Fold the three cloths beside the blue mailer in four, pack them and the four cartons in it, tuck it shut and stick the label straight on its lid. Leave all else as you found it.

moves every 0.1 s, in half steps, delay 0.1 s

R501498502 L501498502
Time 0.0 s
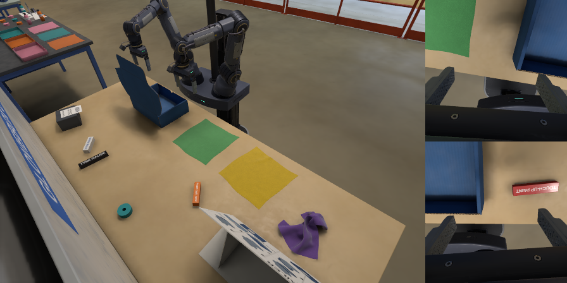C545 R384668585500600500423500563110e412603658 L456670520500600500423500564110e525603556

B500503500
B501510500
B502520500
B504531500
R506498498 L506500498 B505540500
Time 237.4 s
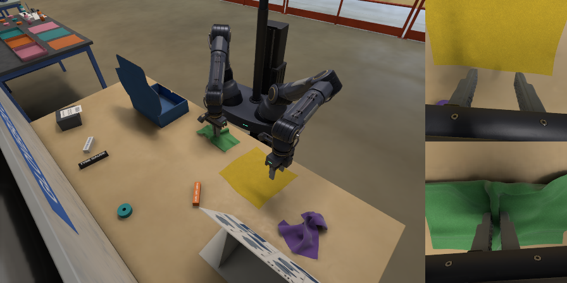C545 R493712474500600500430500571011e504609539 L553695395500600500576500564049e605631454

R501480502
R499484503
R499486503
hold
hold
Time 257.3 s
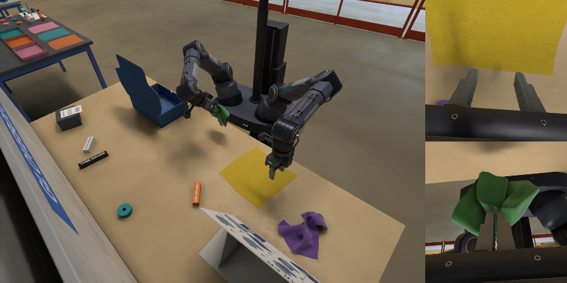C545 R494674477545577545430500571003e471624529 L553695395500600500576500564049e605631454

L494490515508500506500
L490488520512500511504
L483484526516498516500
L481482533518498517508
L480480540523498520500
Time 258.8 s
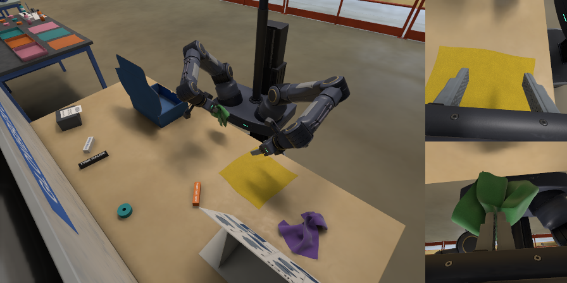C545 R494674477545577545430500571003e471624529 L538684423454573551574500568072e615638454

L472492555523498524506
L474490555525498524500
L472490557525496525505
L472492555525496524500
L472492557525498524504
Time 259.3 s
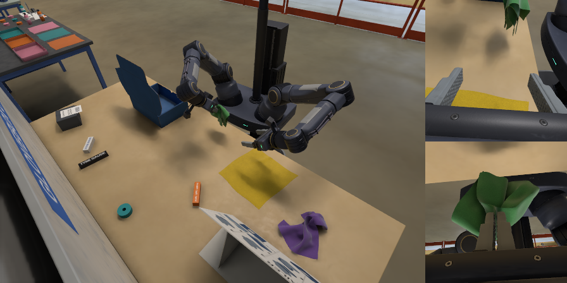C545 R494674477545577545430500571003e471624529 L530683438438547563572500569088e622644454

L474494555522498522500
L478496549519498521500
L480496542516498518500
L484496535513498513503
L489498525509498508500
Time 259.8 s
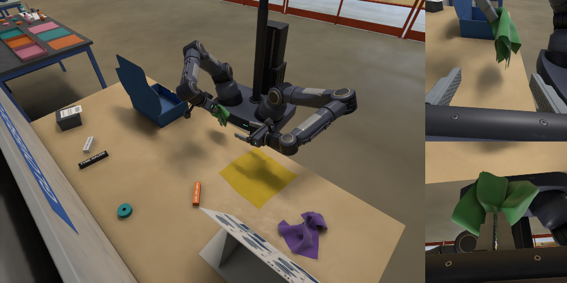C545 R494674477545577545430500571003e471624529 L523681451431520569571500571092e628653453

L494498515506500504500
hold
hold
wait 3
L499500504
hold
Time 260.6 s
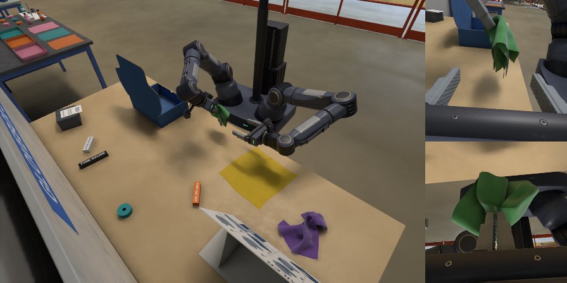C545 R494674477545577545430500571003e471624529 L522681454430514570570500571095e629655453

hold
hold
L499498504
L496496508497502499503
L491494511494504496500
L486492515491506492506
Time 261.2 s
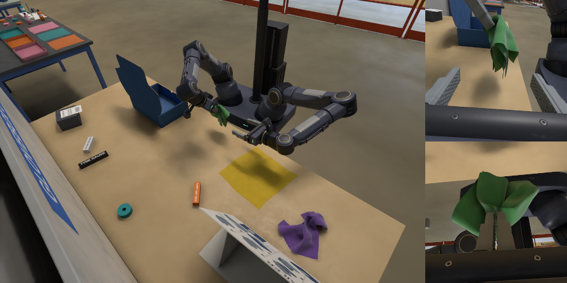C545 R494674477545577545430500571003e471624529 L521681455430516570571500570095e629655453

L483492520489508491500
L480494523486510490505
L479496526488510489500
L479498526488508489503
L479500526488508489500
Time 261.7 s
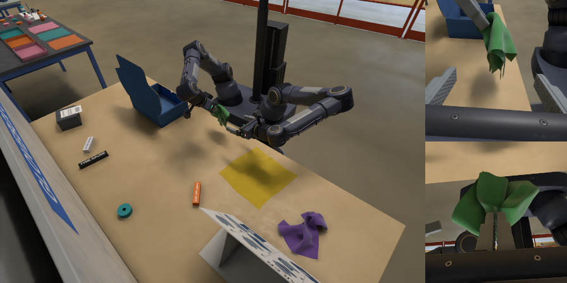C545 R494674477545577545430500571003e471624529 L516680461438529573577500564108e622648452

L480500528486508490500
L478500528489508491500
L478502528491508492500
L476508531
L475512533497502499500
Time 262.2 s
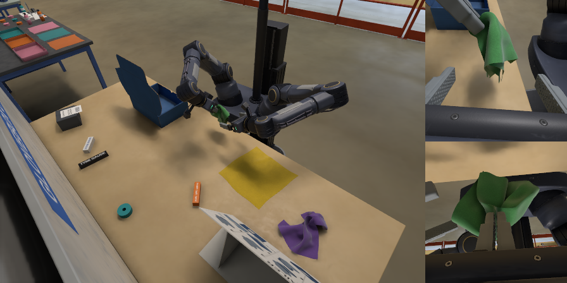C545 R494674477545577545430500571003e471624529 L510681468447541574581500558108e614641450

L478516535
L482516529
L488512521
L492506515
L497502509
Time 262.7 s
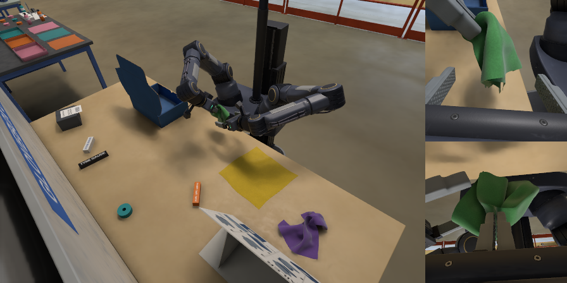C545 R494674477545577545430500571003e471624529 L505685474447542574581500558108e611642449

hold
hold
L497498503500494500500
L496498506500490500500
L494496508500488500500
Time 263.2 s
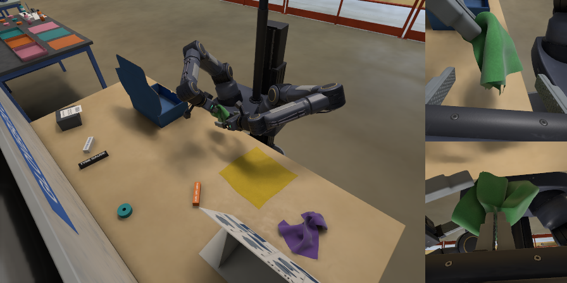C545 R494674477545577545430500571003e471624529 L505685475445542572580500560108e611642449

L492494509498486501500
L494496508497486499500
L496498508499488498487
L497496505
L498498501
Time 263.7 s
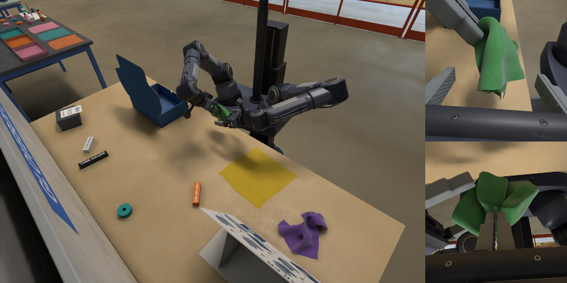C545 R494674477545577545430500571003e471624529 L503684477437543565572500569108e614638453

hold
hold
L501498502500500500485
hold
hold
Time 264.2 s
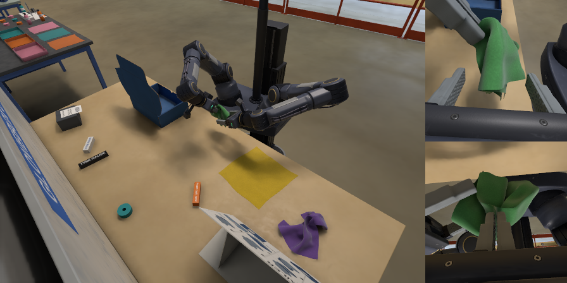C545 R494674477545577545430500571003e471624529 L503684476438543566572500569080e614638453

L499498503
L499498503500500500485
hold
L500500500
hold
L501498502498500501485
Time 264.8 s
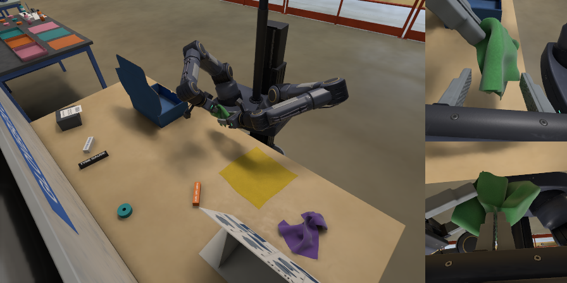C545 R494674477545577545430500571003e471624529 L503684476438542566572500569065e614639452

L499498503
L498498501500498500487
hold
L500498500500500500490
L500498500500502500490
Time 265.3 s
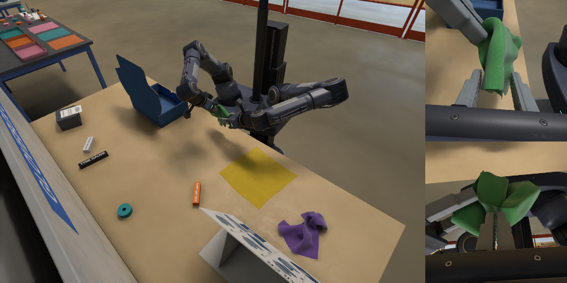C545 R494674477545577545430500571003e471624529 L503684476437542565572500570039e614639453

L500500500500500500497
hold
hold
L499498503500500500496
L499498503500500500490
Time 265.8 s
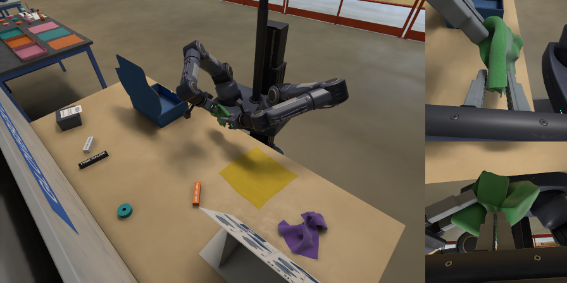C545 R494674477545577545430500571003e471624529 L503684475437542565572500570025e614639452

L501498502
L501498502500500500497
hold
L498498501498500501494
L500498500498500501494
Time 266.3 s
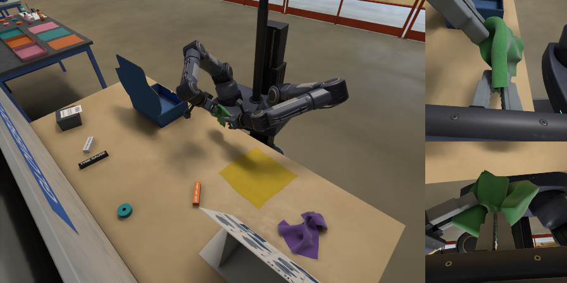C545 R494674477545577545430500571003e471624529 L503684475437542565572500569006e614639452

hold
L501500502
hold
hold
hold
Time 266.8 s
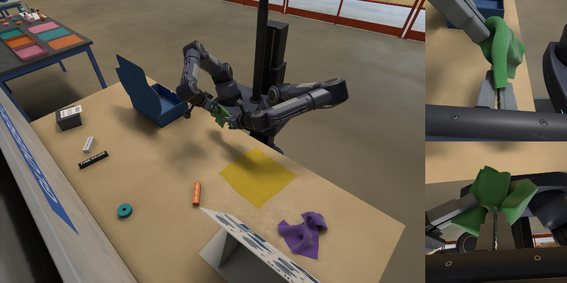C545 R494674477545577545430500571003e471624529 L503684475437542565572501569004e614639452

hold
hold
hold
hold
hold
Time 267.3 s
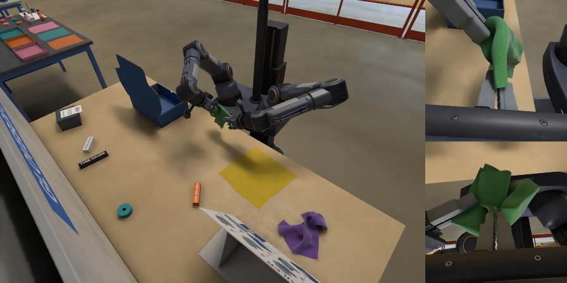C545 R494674477545577545430500571003e471624529 L503684475437542565572501569004e614639452

hold
hold
hold
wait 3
R499498503498502501500
R499498504499504503500 L501498502499500498500
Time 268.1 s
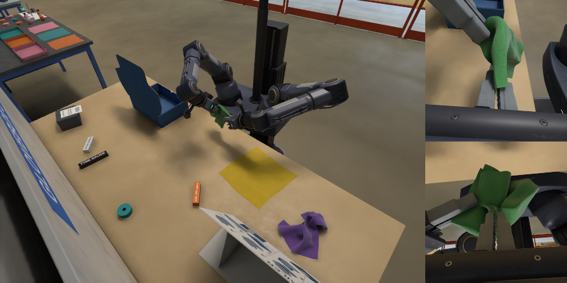C545 R494674477545577545430500571003e471624529 L503684475437542565572500569004e614639452

R499498504501506502500
R501500504501510504500 L501498502497500499500
R501502504500514506500 L501498502497500497500
R502500506498516507500 L503498501496500495500
R501500508499520509500 L503498501494500496500
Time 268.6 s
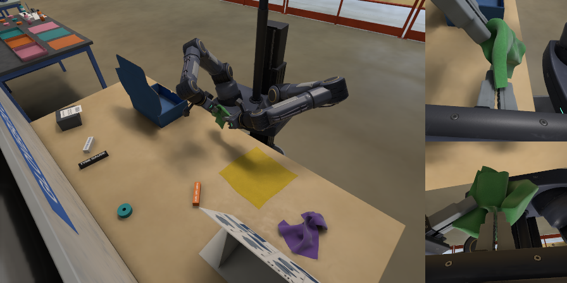C545 R494674477546579540437497577003e471622531 L503684474438545564572500570004e614638453

R501500508499524509500 L503498501494500496500
R500500506499528511500 L503498501494500496500
R500500506499528511500 L502498499494500494500
R501500508499528511500 L504498499494500494500
R501500508499530511500 L504498499494500494500
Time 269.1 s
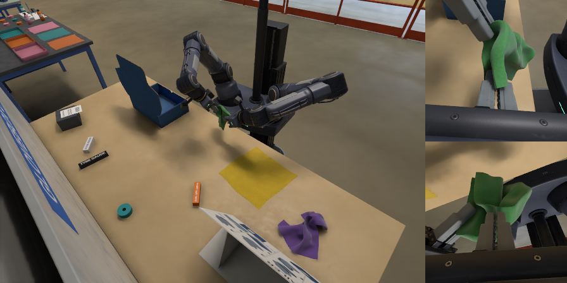C545 R494675478547584529457493590003e471617538 L504684474440551562572500570004e613634456

R501500508499528511500 L504498499494500494500
R498502507500528513500 L502496499494500496500
R500502506500530513500 L502496499494500496500
R500500506499528511500 L504498501494500494500
R500500506499528511500 L504498501494500494500
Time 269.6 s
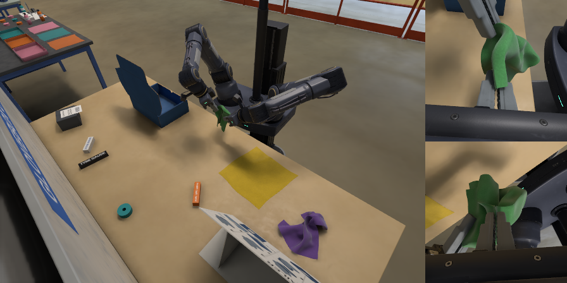C545 R495675480543589516485489598003e474611547 L505684473443557559572500570004e611630458

R499502509499528511500 L502498499494500494500
R499502509499528511500 L502498499494500496500
R498500507499528511500 L503496501494500496500
R500500506500528513500 L504496499494500494500
R499500509500528513500 L504498499494500494500
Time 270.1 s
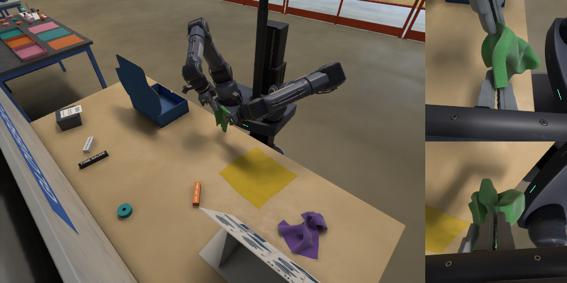C545 R494676481537593505512489599003e477607554 L506683472446564555572500570004e610626461

R499500509499530511500 L504498499496500493500
R499502509499528511500 L504496501496500493500
R498502507500528513500 L504496499494500496500
R498500507500528513500 L504498499494500496500
R499500509499528511500 L504498499494500494500
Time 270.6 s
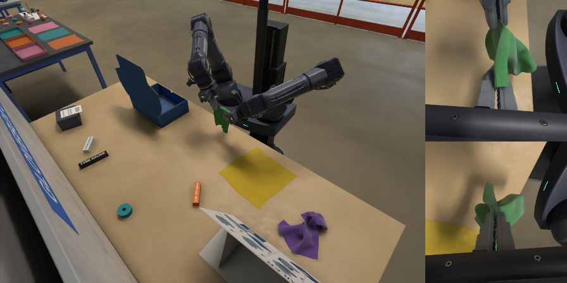C545 R494677482527596497540492591003e480604561 L507683471450569552572500570004e608623464

R497500509499528511500 L503498501494500494500
R497500509499528511500 L503498501494500494500
R499500509499526511500 L504498499494500496500
R499500509499522509500 L504496499495500497500
R498500507501518508500 L502498499497500497500
